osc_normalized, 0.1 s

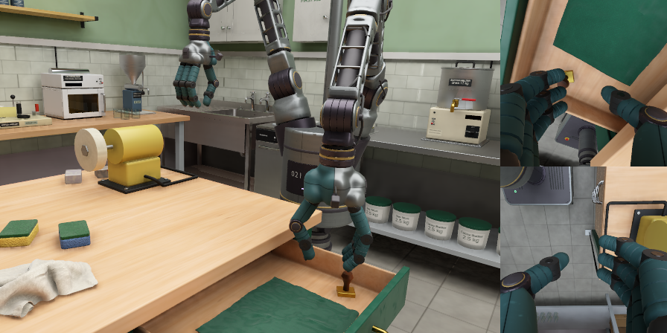R 428 -352 1174, 0 0 -100, 100 0 0, 56, tips 0 -44 232, 37 41 235, 0 41 235, -37 41 235. L 720 428 861, -1 1 -100, 47 -88 -1, 68, tips 0 50 232, 37 -47 234, 0 -47 234, -37 -47 234. Camera 1577 843 1308, -76 -60 -24, -63 78 4

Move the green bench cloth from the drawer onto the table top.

[0.000, 0.000, 0.000, 0.000, 0.000, 0.000, 0.44, 0.000, 0.000, 0.000, 0.000, 0.000, 0.000, 0.000, 0.000, 0.000, 0.000, 0.000, 0.000, 0.033, -0.038, 0.002, 0.001, -0.001, 0.114, 0.32, 0.000, 0.000, 0.000, 0.000, 0.000, 0.000, 0.000, 0.000, 0.000, 0.000, 0.000, 0.000]
